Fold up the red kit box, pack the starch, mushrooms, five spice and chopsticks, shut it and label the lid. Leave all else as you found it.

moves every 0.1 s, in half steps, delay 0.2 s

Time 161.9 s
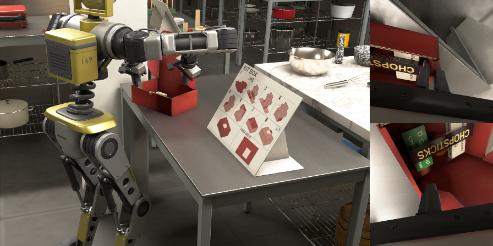C524 R500669746486585551436453560000e532598653 L446686771515597517426500567009e372635793

R521504466485498487500e498486492
hold
hold
hold
R500500500
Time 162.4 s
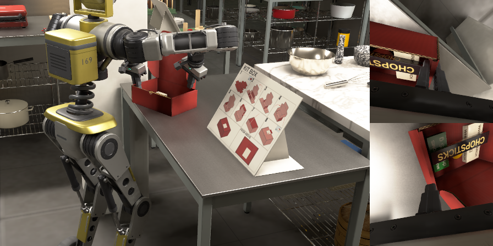C524 R504670738488591540432463563000e532596651 L446686771515597517426500567009e372635793

hold
R506488499494506501500
R513466495484518502500
R519450491478526503500
R522448491478530503500
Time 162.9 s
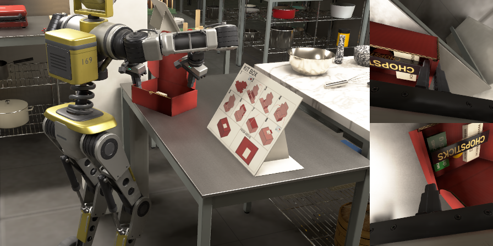C524 R506666737489593536436466569000e531594651 L446686771515597517426500567009e372635793

R523454493480532503513
R519462495482534504500
R518468496485534506511
R520468497487534505500
R520468497486534503511e493474512
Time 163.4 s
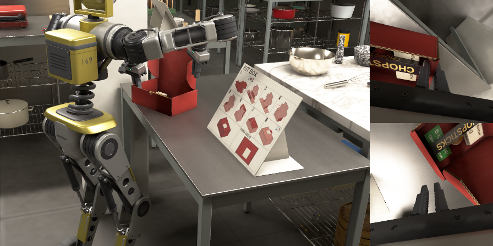C524 R511655735494597522461477589023e530587654 L446686771515597517426500567009e372635793

R520468497486536503500
R519470495486536503511
R519470495487534505500
R516472500487534505512
R514476505488536503500
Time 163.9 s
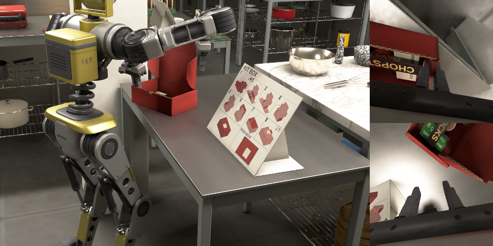C524 R516645733495599511496489599057e528582656 L446686771515597517426500567009e372635793

R511482512488536501511
R512486516490536500500
R509488519490536502512
R508490517490536502500e488484529
R508490517490536500511
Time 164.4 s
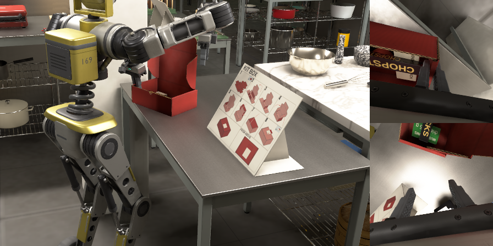C524 R519641737496600502530499596080e526578663 L446686771515597517426500567009e372635793

R509488519492536500500
R509488519492536502512
R508490517490536502500
R500490525492532500506
R486492536494526499500
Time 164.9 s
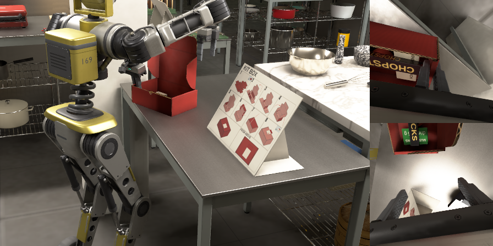C524 R521638741494600496557507582103e523576671 L446686771515597517426500567009e372635793

R467496553496518501500
R449498570498508500500
R436504579e457500578
R428510579
R436522558
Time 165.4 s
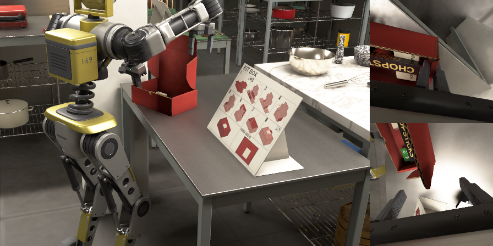C524 R511637756493600493568510573109e516575688 L446686771515597517426500567009e372635793

R453536526
R465538492504500499500
R466530469505500497500
R464530461506500492500
R469536466508500490500
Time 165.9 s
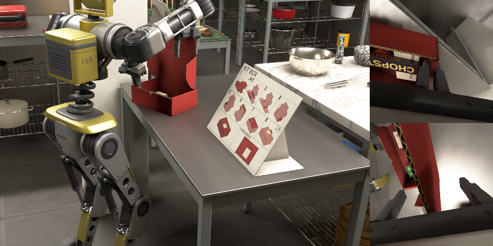C524 R497642759496600497568505573109e513576693 L446686771515597517426500567009e372635793

R476538475514498489500
R484542485517498486500e501480479
R492546494519498483500e495482489
R500544502520498481500
R503540505522498480500
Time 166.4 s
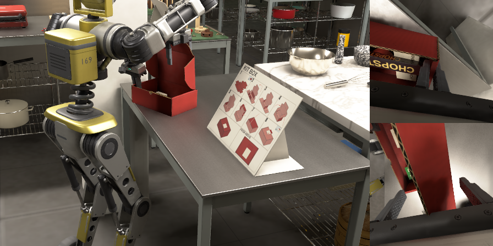C524 R493649754511599513567483572110e513569686 L446686771515597517426500567009e372635793

R504546507522498480500
R508558508518500481500
R513572511517498484500e505534528
R522568522519498483500e517554527
R527556527521500483500e520560522
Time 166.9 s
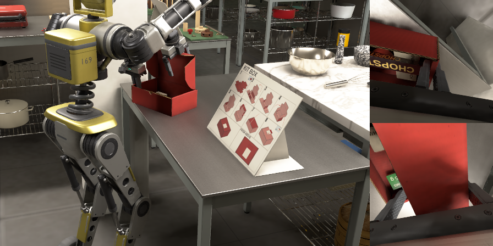C524 R494658757529590531561457567110e511568689 L446686771516597517426500567009e372635793

R522540524515500486500e514548517
R513518513508500492500
R505514503
hold
hold
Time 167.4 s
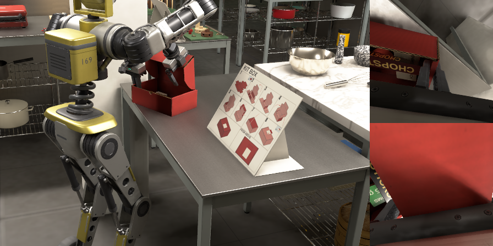C524 R498664761538582542556443560109e513577692 L446686771515597517426500567009e372635793

R496500491486500511500
R488488482474500521500
R488476482473500525500
R488468484473500525500 L500510500500500500517
R487466489473500525500
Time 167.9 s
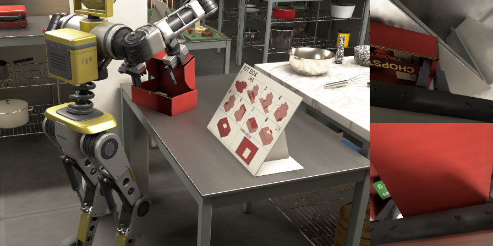C524 R496662758527591530562459567109e514575689 L446686771515597517426500567009e372635793

R486464491473500525500 L500500500
R482458494473500525500 L500476500
R479450497473500523500 L502454500
R477446499473500523500 L502444501
R479450499476500522500 L499448504496500501500
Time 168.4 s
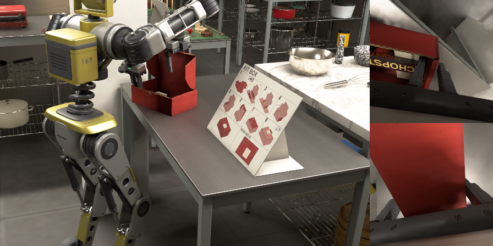C524 R492650756506600506568492573109e515575689 L446682771516597517426500567026e373633793

R487470499485500514500 L483472525487500499500
R496490499 L466498545477502497540
L454510556470502495540
R500500500500500500500 L457512553472502494540
L473532533483502498540
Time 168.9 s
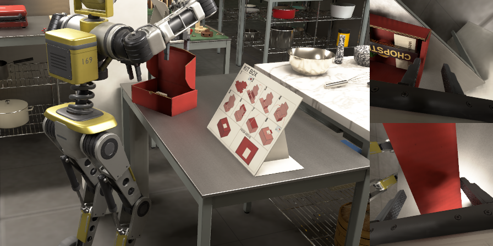C524 R489643756495600494567507573109e513576691 L440676779517598502427511567066e360628794

R498502499499500502500 L491550513494500499526
R472500488492500508500 L498540500
R445498478485500514500e490498511 L496526501
R434508473488500511500
R433520471495500505490
